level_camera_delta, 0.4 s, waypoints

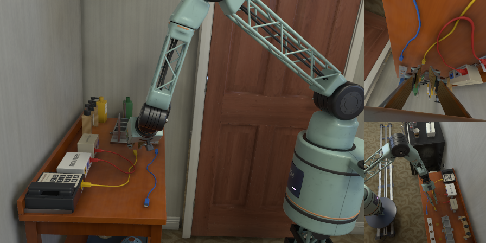R -159 579 1315, -25 64 73, -95 0 -32, 28. Camera 652, 3 33 94, 100 -8 0

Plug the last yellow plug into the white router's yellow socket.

R497543535501507499500
